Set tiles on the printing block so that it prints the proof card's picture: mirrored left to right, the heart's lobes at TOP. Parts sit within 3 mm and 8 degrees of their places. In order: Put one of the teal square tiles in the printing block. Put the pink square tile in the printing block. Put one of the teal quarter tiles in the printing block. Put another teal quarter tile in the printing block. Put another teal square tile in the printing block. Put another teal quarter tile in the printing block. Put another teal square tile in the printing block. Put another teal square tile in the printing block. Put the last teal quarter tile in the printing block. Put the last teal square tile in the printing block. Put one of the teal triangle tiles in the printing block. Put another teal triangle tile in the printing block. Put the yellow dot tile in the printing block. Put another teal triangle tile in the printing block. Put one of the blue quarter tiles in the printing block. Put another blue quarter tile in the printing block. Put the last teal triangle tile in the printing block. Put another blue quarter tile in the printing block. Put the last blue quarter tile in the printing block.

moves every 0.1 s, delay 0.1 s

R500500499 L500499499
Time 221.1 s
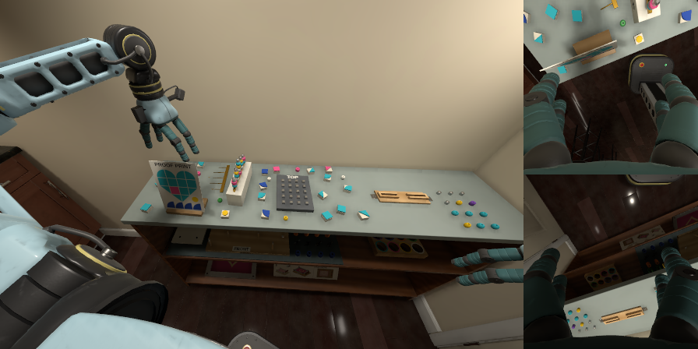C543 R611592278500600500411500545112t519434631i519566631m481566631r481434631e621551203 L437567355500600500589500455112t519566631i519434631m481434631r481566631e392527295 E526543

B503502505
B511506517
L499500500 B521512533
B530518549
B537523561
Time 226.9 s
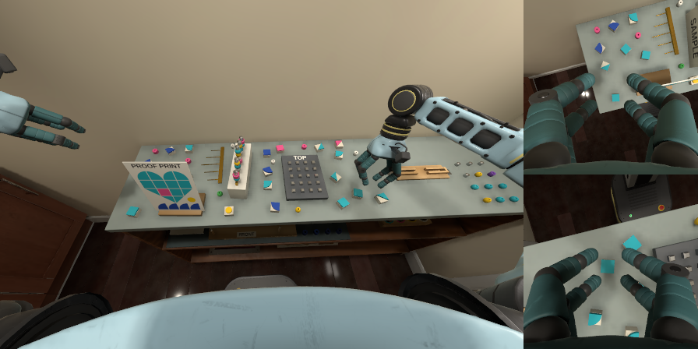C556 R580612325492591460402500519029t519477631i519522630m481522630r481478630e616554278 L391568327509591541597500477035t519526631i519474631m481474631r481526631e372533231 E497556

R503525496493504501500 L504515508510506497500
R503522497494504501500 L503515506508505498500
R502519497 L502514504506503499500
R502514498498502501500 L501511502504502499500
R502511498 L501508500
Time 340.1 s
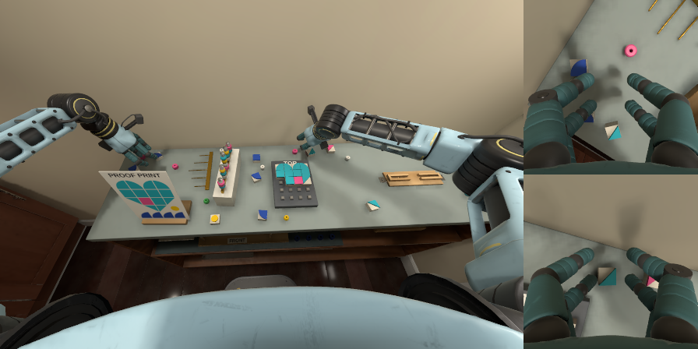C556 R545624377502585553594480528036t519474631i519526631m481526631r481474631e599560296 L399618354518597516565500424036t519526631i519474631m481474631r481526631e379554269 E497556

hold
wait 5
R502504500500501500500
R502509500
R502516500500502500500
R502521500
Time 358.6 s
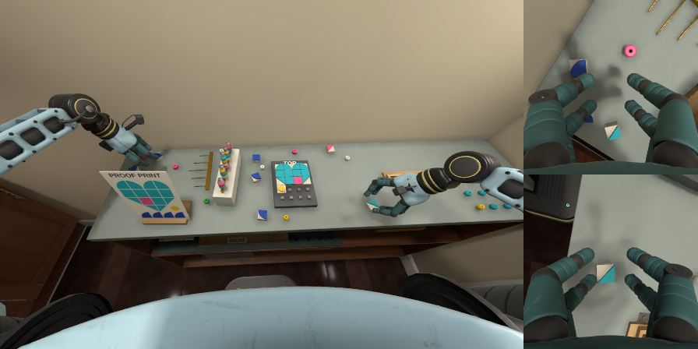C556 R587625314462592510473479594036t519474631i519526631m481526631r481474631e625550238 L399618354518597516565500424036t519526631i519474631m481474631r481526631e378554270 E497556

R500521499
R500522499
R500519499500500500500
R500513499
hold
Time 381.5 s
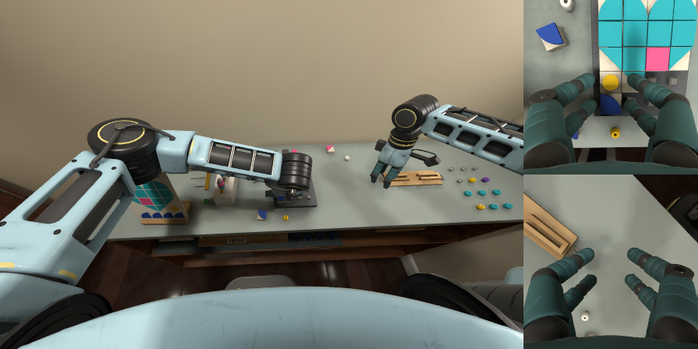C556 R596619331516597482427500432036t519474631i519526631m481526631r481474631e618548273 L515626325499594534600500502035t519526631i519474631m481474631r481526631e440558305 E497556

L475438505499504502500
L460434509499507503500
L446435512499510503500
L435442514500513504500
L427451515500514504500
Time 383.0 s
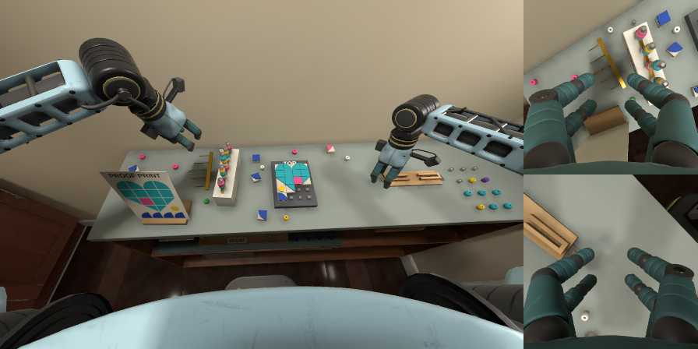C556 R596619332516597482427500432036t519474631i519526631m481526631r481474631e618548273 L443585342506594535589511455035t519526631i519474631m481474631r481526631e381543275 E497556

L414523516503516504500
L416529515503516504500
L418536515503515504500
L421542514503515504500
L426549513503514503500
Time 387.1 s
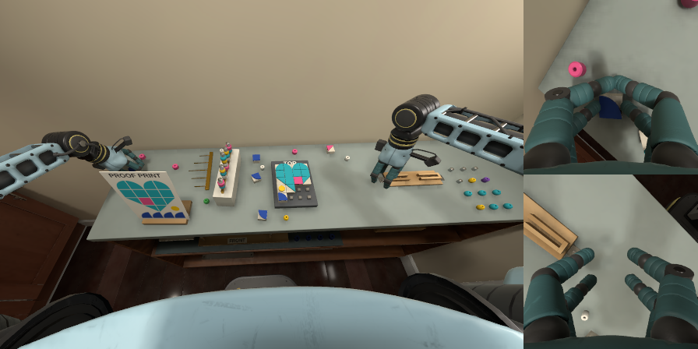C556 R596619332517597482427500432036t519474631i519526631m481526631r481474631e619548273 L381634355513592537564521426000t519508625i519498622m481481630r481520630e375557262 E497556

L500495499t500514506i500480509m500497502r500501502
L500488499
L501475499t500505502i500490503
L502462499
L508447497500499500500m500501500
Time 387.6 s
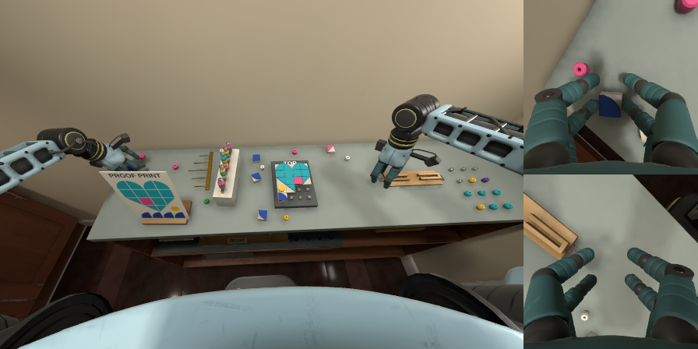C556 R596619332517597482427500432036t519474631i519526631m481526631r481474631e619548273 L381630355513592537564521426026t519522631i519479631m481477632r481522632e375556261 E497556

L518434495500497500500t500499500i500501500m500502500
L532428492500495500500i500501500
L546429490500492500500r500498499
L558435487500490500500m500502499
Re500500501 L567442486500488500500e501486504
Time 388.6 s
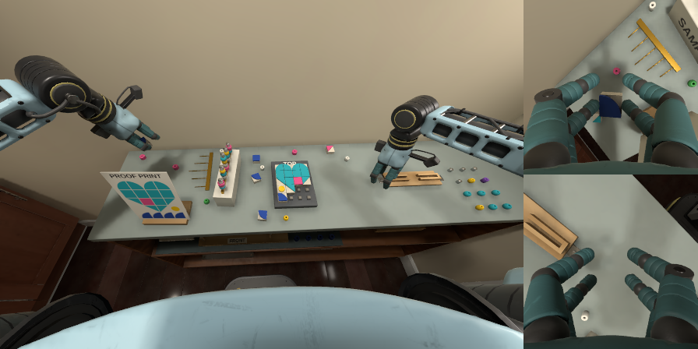C556 R596619332517597482427500432036t519474631i519526631m481526631r481474631e618549274 L419589347504592540579521443025t519521631i519480631m481478631r481522631e374547260 E497556

L587480481500484500500e530485554
L588486481500484500500e538484558
L588491480500484499500e548484560
L588498480500484499500m500503499e558485560
L588504480500485499500
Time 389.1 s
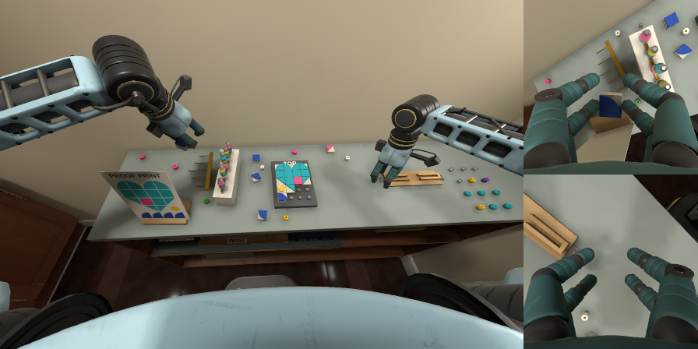C556 R596619332517597482427500432036t519474631i519526631m481526631r481474631e618549273 L452582341495592539590521461025t519521631i519480631m481479631r481522631e385541280 E497556

L587510480500485499500
L587515480500485499500r500496499
L585521480500485499500
L584527480500485499500
L581533480501485499500
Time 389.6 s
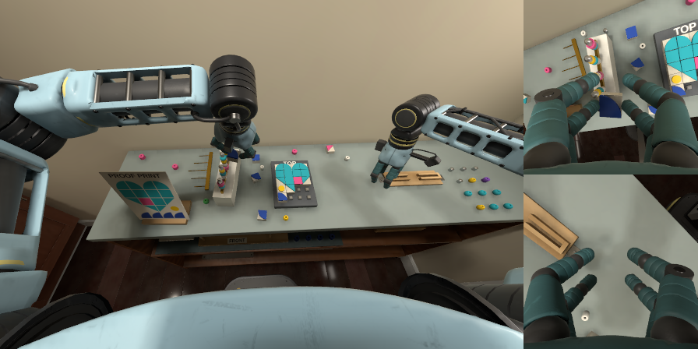C556 R596619331517597482427500432036t519474631i519526631m481526631r481474631e618549273 L485587334487592537596521480025t519521631i519480631m481479631r481522631e413538300 E497556

L579538481501486499500
L574546481501487499500
L569553483501488498500m500504499
L558558485501490498500
L544557489500493498500r500495499
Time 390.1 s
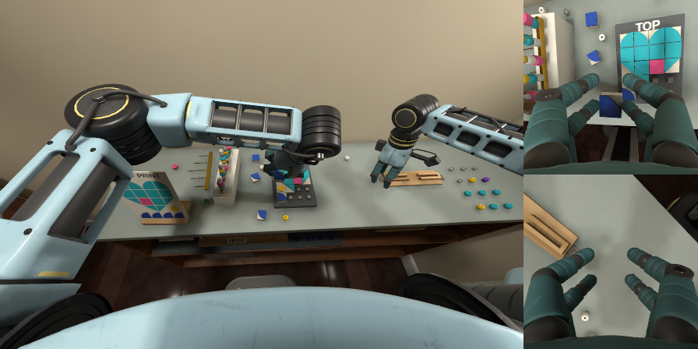C556 R596619331517597482427500432036t519474631i519526631m481526631r481474631e618549273 L513603327480592534598522498025t519521631i519480631m481479631r481521631e445544306 E497556

L528550492500495499500
L516541495
L507529497
L503517499
hold
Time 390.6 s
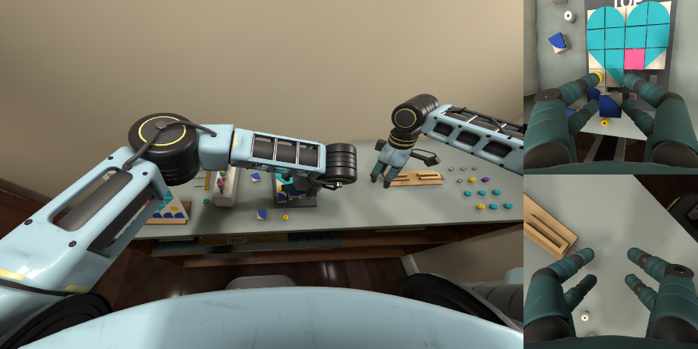C556 R596619331517597482427500432036t519474631i519526631m481526631r481474631e618549273 L523620325479592533598521504025t519521631i519480631m481479631r481521631e460554302 E497556

hold
hold
hold
Lm500504500
Lr500495499
L498500499
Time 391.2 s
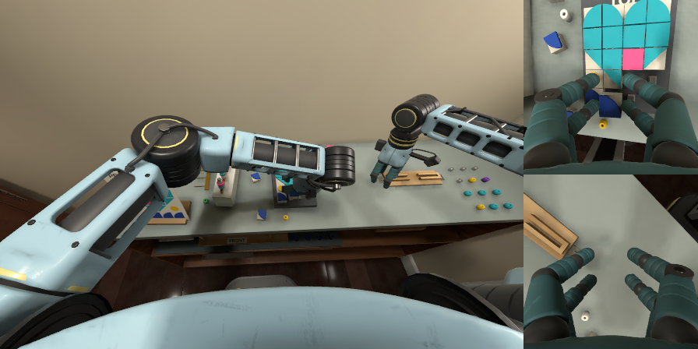C556 R596619331516597482427500432036t519474631i519526631m481526631r481474631e618549273 L524621325479592533598521504025t519521631i519480631m481479631r481521631e460555302 E497556

L497500499
Lm500505499
hold
Lm500505498
hold
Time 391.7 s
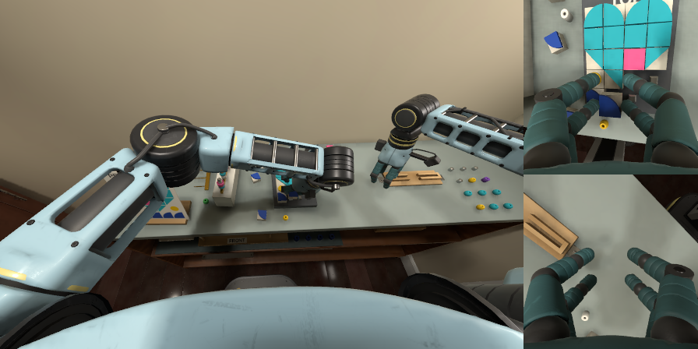C556 R596619331516597482427500432036t519474631i519526631m481526631r481474631e618549273 L523621325479592533598521503025t519521631i519480631m481479632r481521631e460555302 E497556

hold
hold
hold
L499502498r500495498
L500506498500499500500
L500510498
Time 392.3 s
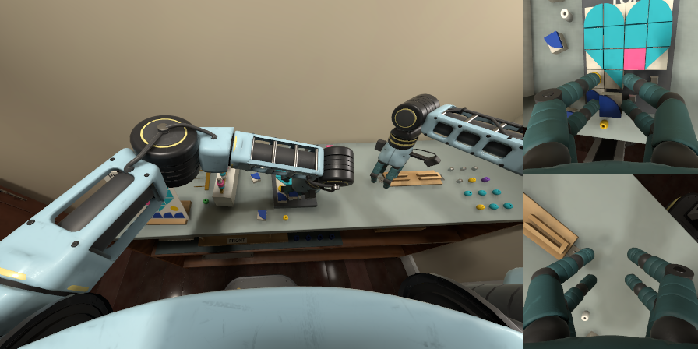C556 R596619331516597482427500432036t519474631i519526631m481526631r481474631e618549273 L523622325479592533598521504025t519521631i519480631m481479631r481521631e460555302 E497556

L499512499
L498511500
L498510501m500505498
hold
Lr500495499
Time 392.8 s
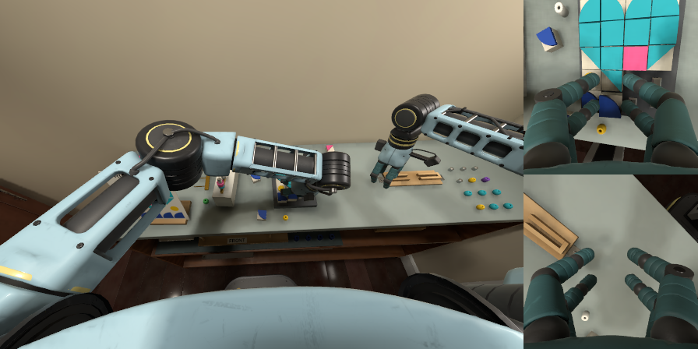C556 R596619331516597482427500432036t519474631i519526631m481526631r481474631e618549273 L523626325479592533598521504025t519521631i519480631m481479631r481521631e460557302 E497556

L498501499
Lm500505499
hold
Lr500494499
hold
Lt500505500i500494500m500499499r500500499
Lr500501499
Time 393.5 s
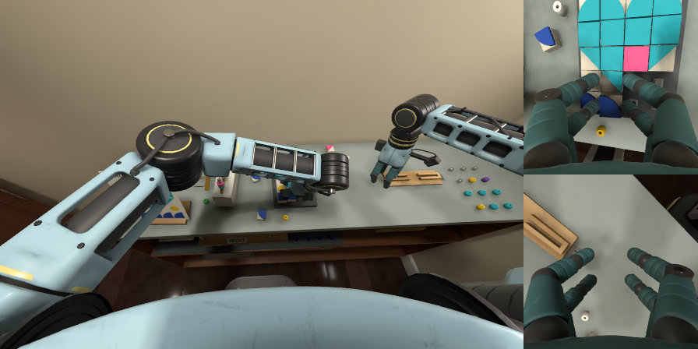C556 R596619331516597482427500432036t519474631i519526631m481526631r481474631e618549273 L523627325479592533598521504025t519521631i519480631m481479631r481521631e460557302 E497556

L499499499i500495500m500498500r500502499
Lt500502500m500498500r500502500
L499497499m500497501r500503500
L499491499
L498482499
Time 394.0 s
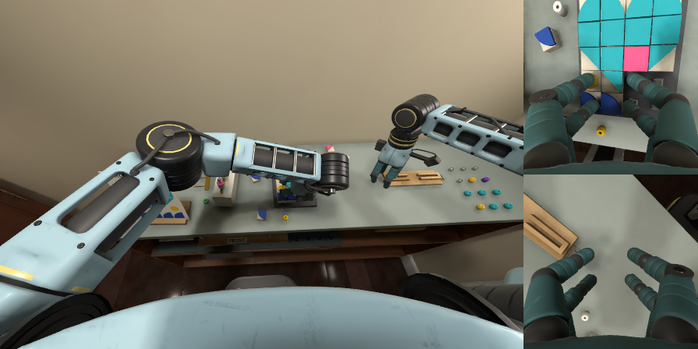C556 R596619331516597482427500432036t519474631i519526631m481526631r481474631e618549273 L523627325479592533598521504036t519526631i519474631m481476631r481523631e460557302 E497556

L494469499500499500500m500498500
L486457500500498499500m500499500r500501501
L472447502499495499500
L458442504498493499500
L444442505498490500500
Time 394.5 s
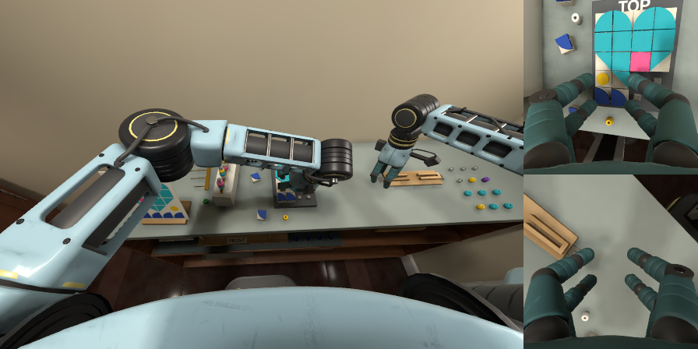C556 R595619332516597482427500432036t519474631i519526631m481526631r481474631e618549273 L520615325479592533598520506036t519526631i519474631m481474631r481526631e455552304 E497556

L434447506497488500500e442464504
L427453507497486500500e439462499
L423460507497485500500e436462493
L420466508497484500500e435471488
L417471507496484500500e434479483
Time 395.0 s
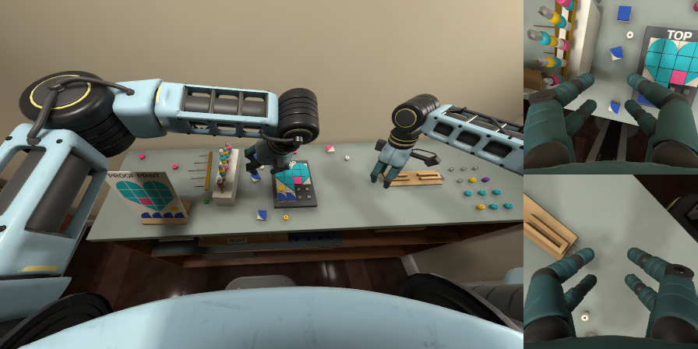C556 R596619331516597482427500432036t519474631i519526631m481526631r481474631e618549273 L496596328476593527596519520036t519526631i519474631m481474631r481526631e433539305 E497556

L415476508496484500500
L414481508496484500500
L413486508496483500500
L413490508496483500500
L412495508497483500500
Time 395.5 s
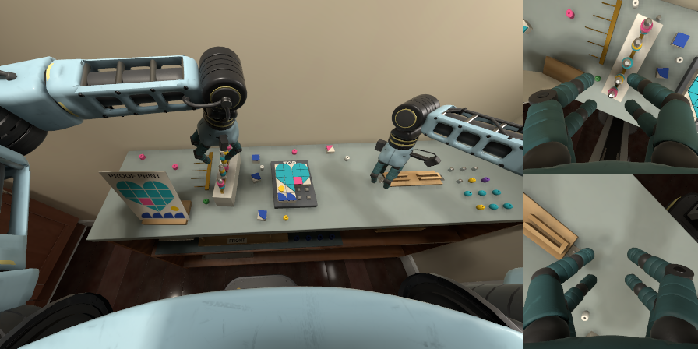C556 R596619331516597482427500432036t519474631i519526631m481526631r481474631e618549273 L465587332473595517590519538036t519526631i519474631m481474631r481526631e408533297 E497556

L412500508497483500500
L412506507497483500500
L412512507497483500500
L413517507497484499500
L414522507497484499500
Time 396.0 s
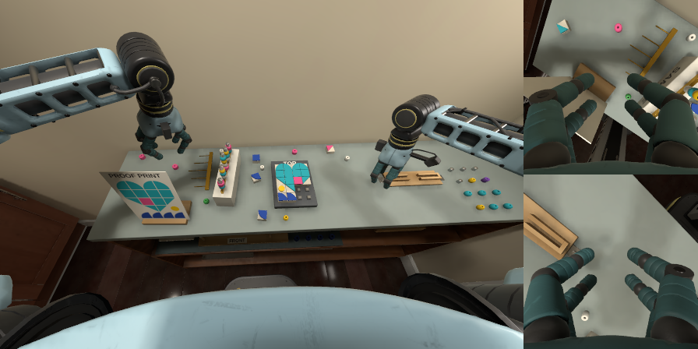C556 R596619332516597482427500432036t519474631i519526631m481526631r481474631e618549273 L433587335471596507580520556036t519526631i519474631m481474631r481526631e389537283 E497556

L416528506498484499500e477512470
L418533505498484500500
L421539505499485500500
L424544504499486500500
L429552502499487500500
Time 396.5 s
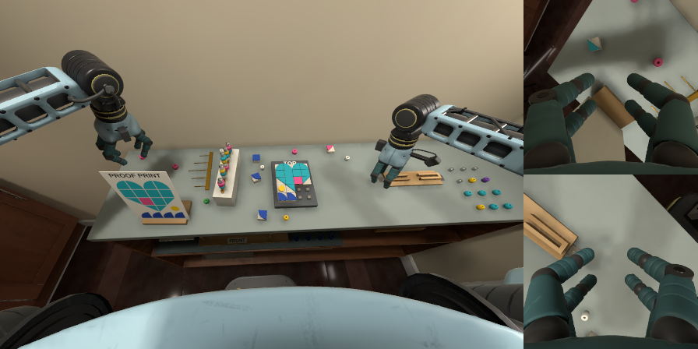C556 R596619332517597482427500432036t519474631i519526631m481526631r481474631e618549273 L402597338473596498567521571036t519526631i519474631m481474631r481526631e380542272 E497556

L436557501500488500500
L448557499500491500500
L461553497501493500500
L474543496
L484533496
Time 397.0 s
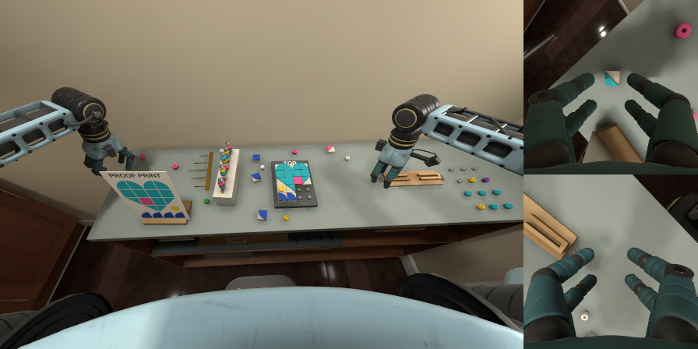C556 R596619332517597482427500432036t519474631i519526631m481526631r481474631e619549273 L380617339475596492556521580036t519526631i519474631m481474631r481526631e378548269 E497556

L491520497501499501500
hold
hold
hold
hold
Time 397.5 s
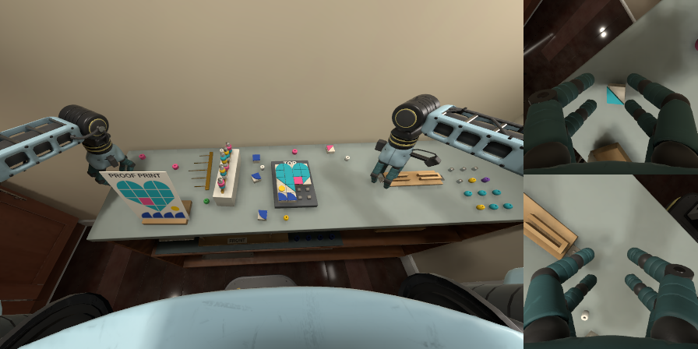C556 R596619332517597482427500432036t519474631i519526631m481526631r481474631e619549273 L375626338474596492555521581036t519526631i519474631m481474631r481526632e378551270 E497556

hold
hold
L501500499
hold
L502500499
hold
L501499499
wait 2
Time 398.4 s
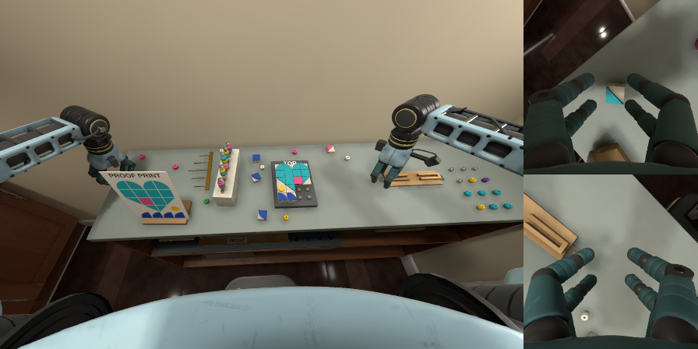C556 R596619332517597482427500432036t519474631i519526631m481526631r481474631e619549273 L376626338474596492555521581036t519526631i519474631m481474631r481526631e378551270 E497556

L500504499
L500509499
L500516499
L500520499
L500521499
L500519498
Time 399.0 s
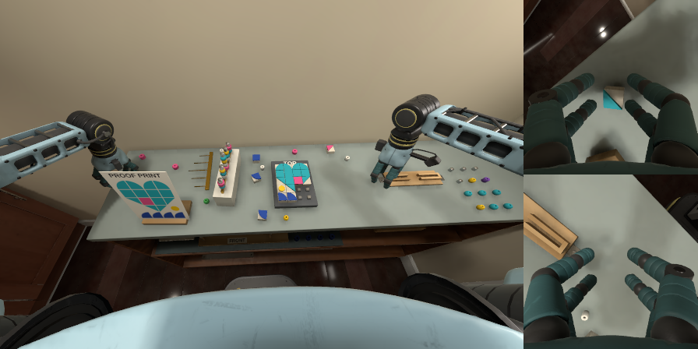C556 R596619332517597482427500432036t519474631i519526631m481526631r481474631e619549273 L376631338474596492555521581036t519526631i519474631m481474631r481526631e379552270 E497556

hold
L500507498
L500502499
hold
hold
Lt500495500i500505500m500505500r500495500
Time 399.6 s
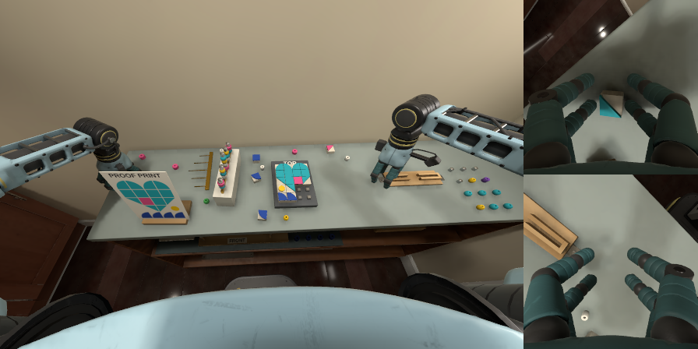C556 R596619332517597482427500432036t519474631i519526631m481526631r481474631e618549273 L376635338474596492555521581036t519526631i519474631m481474631r481526631e379554271 E497556

hold
Lt500499500i500502500m500502500r500497500
Lt500493498i500512497m500512497r500487496
L500498499t500486495i500521492m500521492r500478491
L500492499t500484494i500523490m500524490r500475489
L501483499t500505501i500493502m500500501r500501500
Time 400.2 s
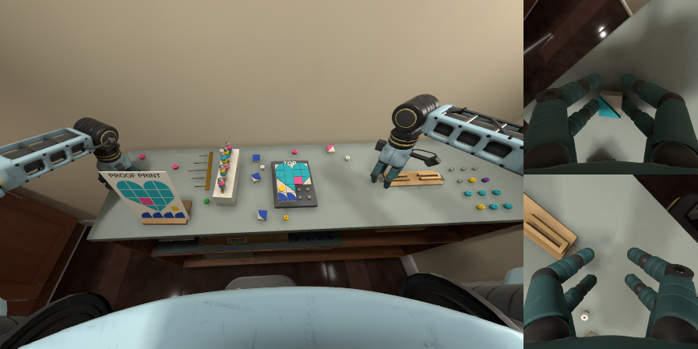C556 R596619332517597482427500432036t519474631i519526631m481526631r481474631e619549273 L376635338474596492555521581014t519516629i519486629m481479631r481520631e379554271 E497556

L505470499500502500500t500511504m500499501
L511458499500504500500t500510504r500501501
L526449498500511500500
L541443498499517500500
L555442497499523500500m500502500
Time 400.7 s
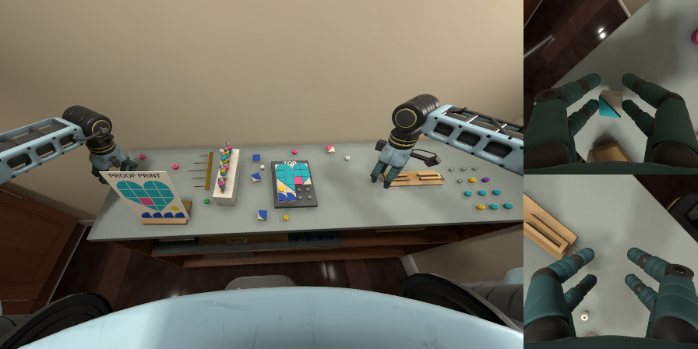C556 R596619331517597482427500432036t519474631i519526631m481526631r481474631e619549273 L379624338474596494558521579024t519520631i519480630m481478632r481522632e378551269 E497556

L563444497499527500500m500502499r500498499
L569448497499531499500
L572453496499533499500m500502499e509483515
L574457496499534499500r500497499
L576461495499535500500
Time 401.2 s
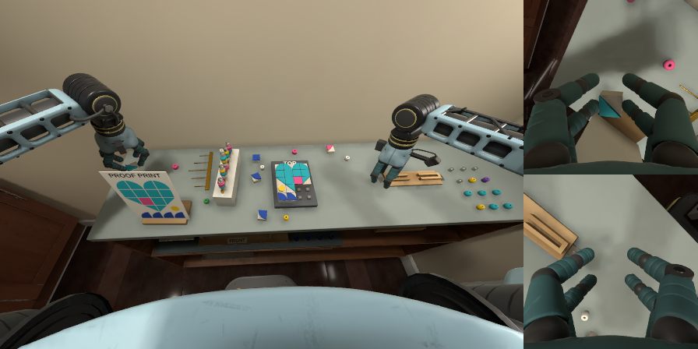C556 R596619332517597482427500432036t519474631i519526631m481526631r481474631e618549273 L401603338474596503581521554025t519521631i519479631m481478631r481522631e378545270 E497556

L578464494499535500500m500502499
L579468494499536500500
L580471494499537499500m500503499
L581476493499537499500m500503500r500497500
L582480493499538499500e536486535
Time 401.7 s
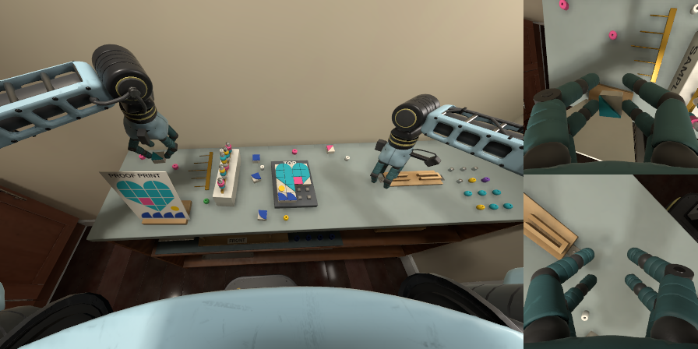C556 R596619332517597482427500432036t519474631i519526631m481526631r481474631e618549273 L431590337477596514597522512025t519521631i519479631m481479631r481522631e385539279 E497556

L584485492499538499500r500496499e541484535
L584490492499538499500r500496499e544487534
L584496492500538499500
L584502492500539499500
L583508491500539499500m500504499
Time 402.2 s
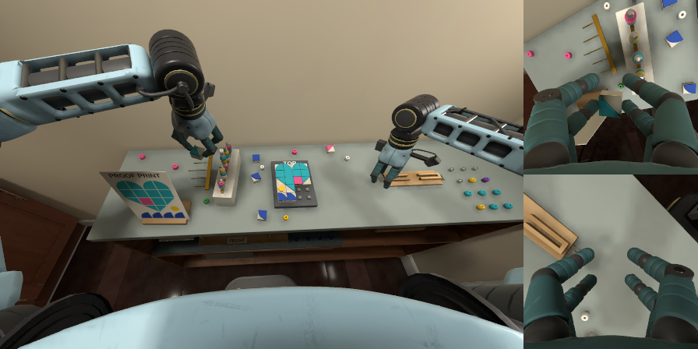C556 R596619331517597482427500432036t519474631i519526631m481526631r481474631e618549273 L462584335486597522591522465025t519521631i519479631m481478631r481521631e399534292 E497556

L582515491500539499500r500496499
L581521491500539499500
L580527491500538498500
L578533491500538498500
L575539491500537498500m500504499
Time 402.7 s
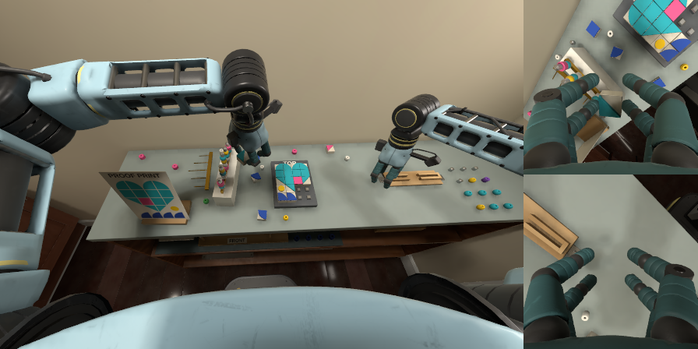C556 R596619331517597482427500432036t519474631i519526631m481526631r481474631e618549273 L496591332499597526559521422025t519521631i519479631m481479631r481521631e423537304 E497556

L573544491501536498500
L569549491501534498500
L565553492501531498500
L556553493501526498500r500495498
L545549493501521498500
